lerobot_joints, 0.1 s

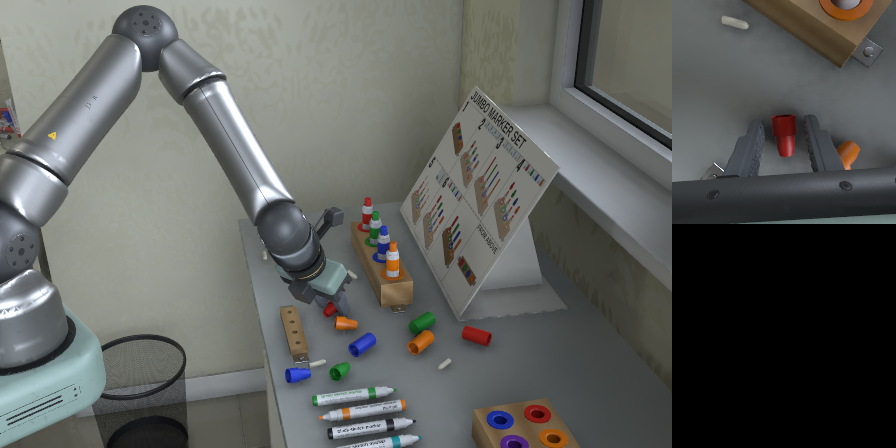R joints -22 54 -57 126 -71 -57 -123, 512 -143 17, 49 12 -86, 24 -97 0, 36. Torso joints 458. Base. Camera -209 -1051 763, 56 69 -46, 77 -64 -2
{"j1.pos": -22.2, "j2.pos": 54.2, "j3.pos": -57.2, "j4.pos": 126.3, "j5.pos": -70.9, "j6.pos": -57.3, "j7.pos": -123.3, "grip.pos": 33, "t1.pos": 457.9, "forward.pos": 0.0, "left.pos": 0.0, "turn_left.pos": 0.0}

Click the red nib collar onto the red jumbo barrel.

{"j1.pos": -22.2, "j2.pos": 54.2, "j3.pos": -57.2, "j4.pos": 126.3, "j5.pos": -70.9, "j6.pos": -57.3, "j7.pos": -123.3, "grip.pos": 0, "t1.pos": 457.9, "forward.pos": -0.1, "left.pos": 0.1, "turn_left.pos": 0.0}
